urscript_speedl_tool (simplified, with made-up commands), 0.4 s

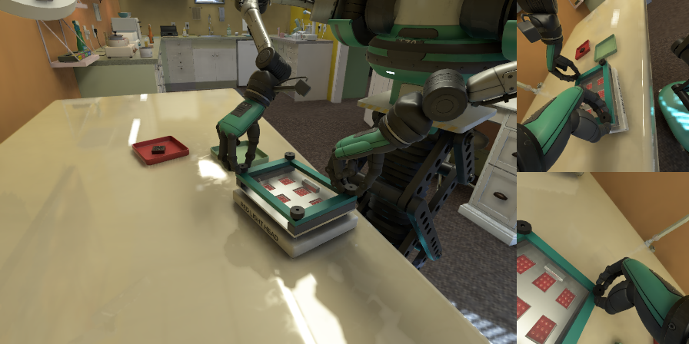R -36 283 558, 0 100 0, -76 0 -65, 17, tips 14 29 125, 24 62 126, 6 60 125, -10 43 56, -22 42 51. L 180 283 468, 0 100 1, 77 0 -64, 16, tips 14 -31 124, 23 -63 125, 6 -62 124, -10 -43 56, -22 -42 51. Base. Camera 380, 0 47 88, 100 -1 0

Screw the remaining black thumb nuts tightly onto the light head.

right: speedl(in_tool([0.001, 0.002, 0.002, 0.00, 0.01, 1.35]), a=5)
right: rq_move(247)
right: set_thumb([0.003, 0.016, -0.004])
right: set_index([-0.001, -0.006, -0.002])
right: set_middle([0.000, -0.005, -0.002])
right: set_ring([0.000, -0.003, 0.003])
right: set_little([0.001, -0.002, 0.002])
left: speedl(in_tool([-0.001, -0.001, 0.001, 0.00, 0.00, 0.00]), a=5)
left: rq_move(252)
left: set_thumb([0.000, 0.000, 0.000])
left: set_index([0.000, 0.000, 0.000])
left: set_middle([0.000, 0.000, 0.000])
left: set_ring([0.000, 0.000, 0.000])
left: set_little([0.000, 0.000, 0.000])
set_base([0.000, 0.000, 0.000])
